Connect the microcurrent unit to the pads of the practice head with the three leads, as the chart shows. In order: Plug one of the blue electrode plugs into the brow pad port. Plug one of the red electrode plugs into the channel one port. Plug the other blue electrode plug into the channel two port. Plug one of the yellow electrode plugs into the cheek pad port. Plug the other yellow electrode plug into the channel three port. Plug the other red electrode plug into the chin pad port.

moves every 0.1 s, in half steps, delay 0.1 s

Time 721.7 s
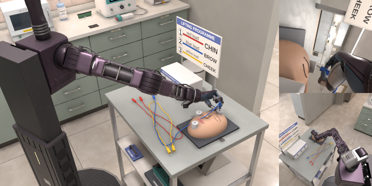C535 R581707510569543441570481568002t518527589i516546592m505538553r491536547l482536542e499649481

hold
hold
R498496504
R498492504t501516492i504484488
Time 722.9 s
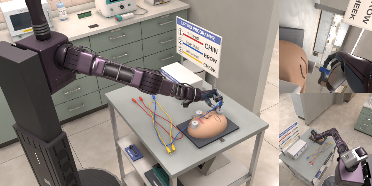C535 R581706510569542441570481568003t517526590i519546592m505538553r491537547l482536542e499649480

R496496500496498500500
R494494499489498502500
R494492499483500504500
R496492500481500503500
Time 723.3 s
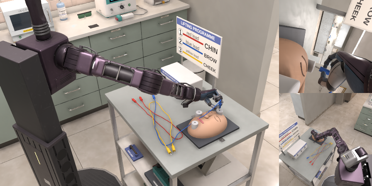C535 R580706510569540440570485570003t517526590i519546592m505538553r491537547l482536542e499648480

R496496505482500502500
R498500504485500502500
hold
hold
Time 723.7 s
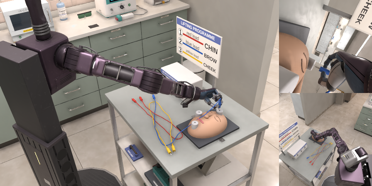C535 R580705510568534435570495571003t517526590i519546592m505538553r491537547l482536542e499648482

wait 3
R497500499
R497502499502500499500t502507497
R497502499
R497502502502500499500
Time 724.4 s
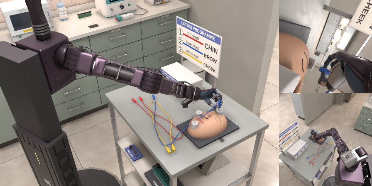C535 R580706510568535435570494571003t517526590i519546592m505538553r491537547l482536542e499648482

R498504501
R498506501
R497506499
R496506500502500499500
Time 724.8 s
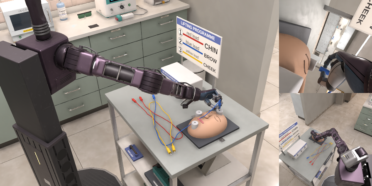C535 R580707510568535436570493571003t518526590i519546592m505538553r491537547l482536542e499649482

R497506499503500498500t501509496i499489492
R498508501502500496500t502511495i500487491
R498510501502500496500t502513494i501486490
R498510501503500498500t503514493
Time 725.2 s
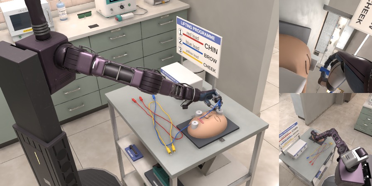C535 R580707510569535436570491571003t517526590i517546591m505538553r491537547l482536542e499650482

R499498503498500501500t503517492i503485489
hold
R501500502498500501500
hold
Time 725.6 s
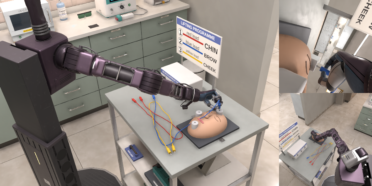C535 R580707510569534436570491570003t517527590i516546591m505538553r491537547l482536542e499650482

hold
hold
R498496501
R498492501
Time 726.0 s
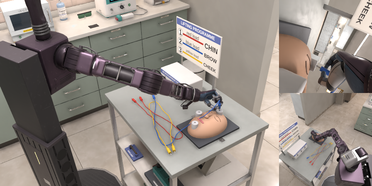C535 R580707510569534436570491570003t517527590i516546591m505538553r491537547l482536542e499650482

R498492501t502514493i503486490
Rt501509496i502490494
Rt500506497i501493496
hold
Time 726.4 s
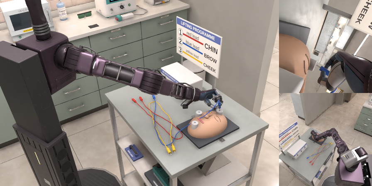C535 R580706510569535436570491570003t518526590i516546591m505538553r491537547l482536542e499649482

Rt499507497
hold
hold
hold
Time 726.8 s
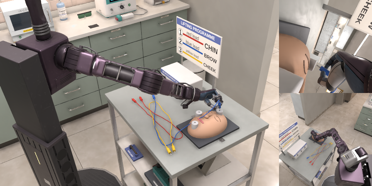C535 R580706510569534436570491570003t518526590i516546592m505538553r491537547l482536542e499649482

R498496501496500505500
R500494500490500511500
R503494501484500515500
R503494501480500517500
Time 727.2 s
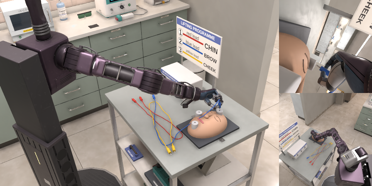C535 R580706510567535434571497571003t518526590i516546592m505538553r491537547l482536542e499648482

R502498503483500518500
R500500504488500515500
R499500503493500507500
hold
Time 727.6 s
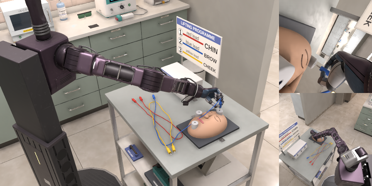C535 R581706510563535431570513570003t518526590i516546592m505538553r491537547l482536542e500647483

Rt499507497i502492495
hold
hold
hold
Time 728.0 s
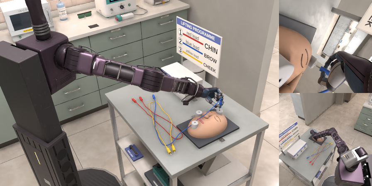C535 R581706510563534430570513570003t517526590i518546592m505538553r491537547l482536542e500648483

hold
hold
R497498499503500498500
R497496499508500495500
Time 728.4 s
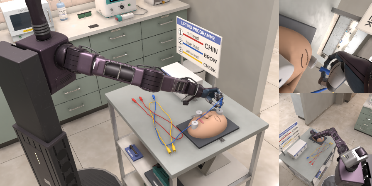C535 R581706510563534430570513570003t516526590i519546592m505538553r491537547l482536542e500648483

R497496499516500488500
R497496499519500485500
R496498498517500486500
R496498498513500491500
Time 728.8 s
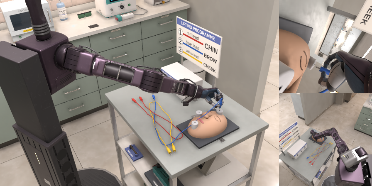C535 R581705510566537434571500571003t516526590i519546592m505538553r491537547l482536542e499648481

hold
R497500499
hold
hold
hold
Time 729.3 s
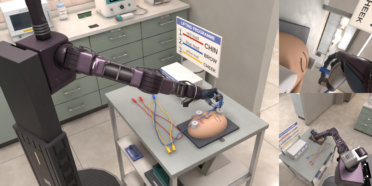C535 R581706509567538436571495571003t516526590i519546592m505538553r491537547l482536542e499648481

R498498501502500499500
R498498501503500498500
R498500501
R498504501
R498506501
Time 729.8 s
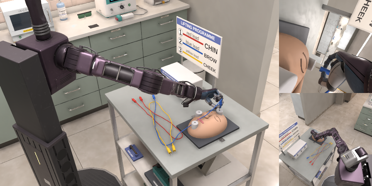C535 R581706510567538436570494571003t516526590i519546592m505538553r491537547l482536542e499649481

R498506501
R498504501502500499500
R497504499
R497504499501500497500
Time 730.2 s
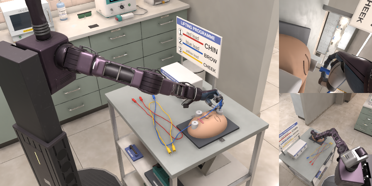C535 R581707510567538437570493571003t516526590i519546592m505538553r491537547l482536542e499649482

R497506499502500496500
R497506499t502508497i499490494
R496506500505500497500t503510496i500488493
R497506502t503512495i501487492
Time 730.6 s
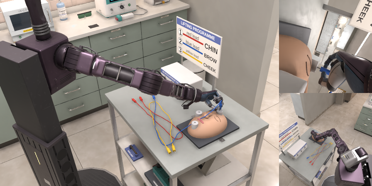C535 R581708510568538437570491570003t516526590i518546592m505538553r491537547l482536542e499650482

Rt503513493i502486491
Rt503515492
Rt503517491i504484489
hold
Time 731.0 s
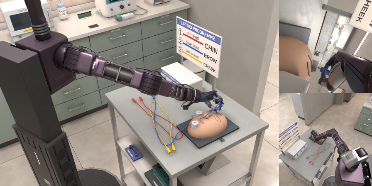C535 R581709509568538438570489570003t516526590i516546591m505538553r491537547l482536542e499651482

hold
R498506501501500497500
R498510501502500496500
R498512501504500495500
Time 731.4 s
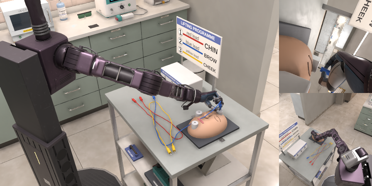C535 R581709509569537438570488570002t516527590i516546591m505538553r491537547l482536542e499651482

R498514501
R498514501503500498500
R500516500505498497500
R500520500505498497500
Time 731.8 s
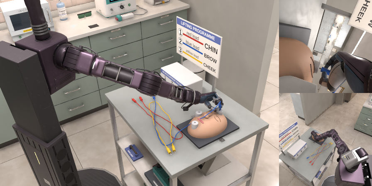C535 R581710509570537439570483570002t514527589i516546591m505538553r491537547l482536542e498652483

R500522500503500498500
R500524500503500498500t503515492i504483488
R498526501
R498526501503498498500
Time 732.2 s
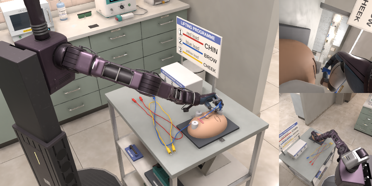C535 R581711509571537440569479569001t511529588i515547592m505538553r491537547l482536542e498654484

R500522500
hold
R496510500499500498500
hold
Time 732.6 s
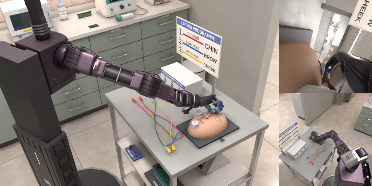C535 R581713509571537441569477569000t511529587i515547592m505538553r491537547l482536542e498655484

hold
R497504502
R498498501t504510496i503486491
R497496499t501503499i501495498
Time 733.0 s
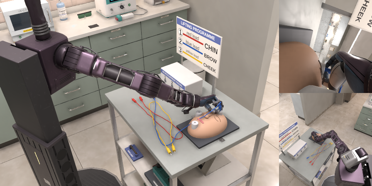C535 R581713509571537441569478569001t511529588i515547592m505538553r491537547l482536542e498655484

Rt500499500i500501500
R497498499t500497500i500503499
Rt499495500i499504499
Rt501493502i499507499m500499504r500498503l500499503
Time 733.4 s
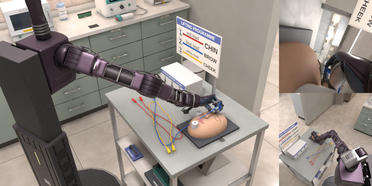C535 R581713509571537441569478569006t511526588i515551592m505538553r491537547l482536542e498655483

Rt503497502m500498505r500497505l501497503
Rt503500502i499503500m500499508r500499503l500499503
Rt502499501i500503500r500499505l501498503
R495500503t502498501m500500505l500499504
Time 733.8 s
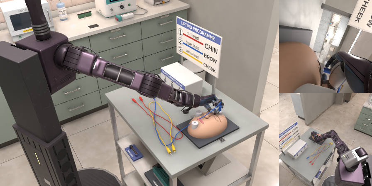C535 R580713509572537441569478569010t513523590i514556592m505536558r491534551l482534545e498655484

R494500506m500501506r500499504
R494500506t502498501m500501506l500500502
Rt503498500m500502505r500500501
Rl501500501
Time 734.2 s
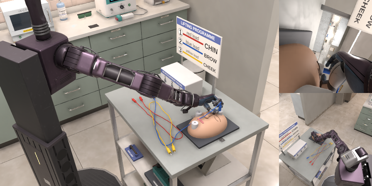C535 R580712510572537441569478569014t513520591i514558592m505537565r491533555l482532549e498654483

Rm499501502
Rt503500500
R494500506
R484496512t503501500
R467486523m500501499
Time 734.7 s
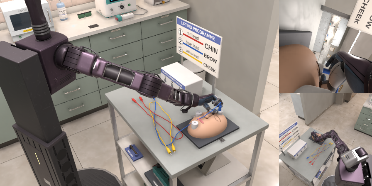C535 R579712510572537441569478569015t513520590i515558592m505537566r491534555l482532550e498654483

R448472533t503500500m500500497e504478488
R436454536t500500501
R426438533t499500500
R435440525t498500500m501499499
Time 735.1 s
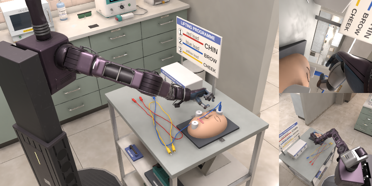C535 R569706517572537441569478569015t516521591i515558592m505537564r491534555l482532550e498651481

R456458514
R474476512500500500500m500499499
R481482512m500500499e491514487
R480482510e482530476
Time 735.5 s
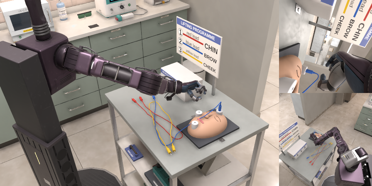C535 R560698521572537441568478569014t514521591i514558592m505536563r491534555l482532550e497647476

R479482511500498500500e476546473
R481480507500500500500e470554472
R481476503e466560472
R478474500e462562477
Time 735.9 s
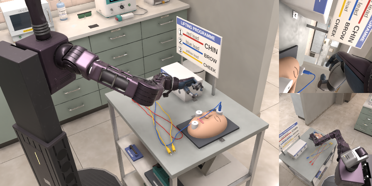C535 R557694522571538441569478570014t514521591i514558592m505537562r491534555l482532550e492657470

R484480501501502497500e470548486
R493490500e485524495
hold
hold
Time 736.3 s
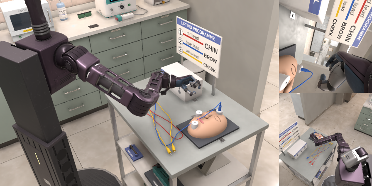C535 R555692522571538441569478569014t514521591i514558592m505537562r491534555l482532550e488663469

hold
B500501498
B501505489
B502511474
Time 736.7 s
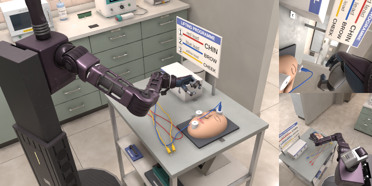C535 R554692520571537440570478568014t514521591i514558592m505537562r491534555l482532550e487664468

B503518458
B504525445
B505529434
B506531429
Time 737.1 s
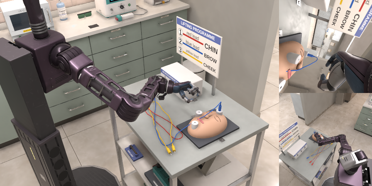C535 R547692502561537430579477557014t514521591i514558592m505537562r491534555l482532550e473664460

B506532428
B506531431
B505526439
B504521450
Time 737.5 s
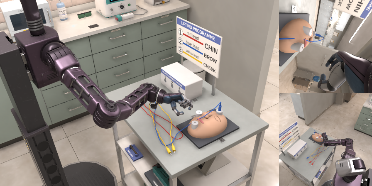C535 R535692482548537420588477542014t514521591i514558592m505537562r491534555l482532550e457664454

B503516464
B501508481
hold
hold
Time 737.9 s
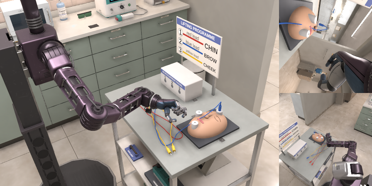C535 R528692472540537416591477534014t514521591i514558592m505537562r491534555l482532550e445663451

hold
hold
R497496507500500500500t500501500i500499500
R502496515506498501500t500502499i500498499e499510506
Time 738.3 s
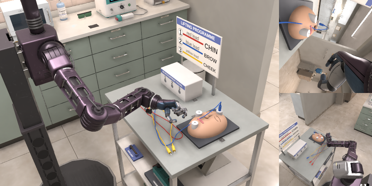C535 R528692472540537416591477534014t514521591i514558592m505537562r491534555l482532550e445664451

R507496529512496504500t500505498i500495498m500500498r500500499l500501499e502514511
R508500554525492510500t500502499i500498499m500499500r500501500l500501500e507520519
R506506577537488514500t500499501i500501501m500500501r500500501e513522525
R503514593544488517500m500500501r500500501l500500501e515528531
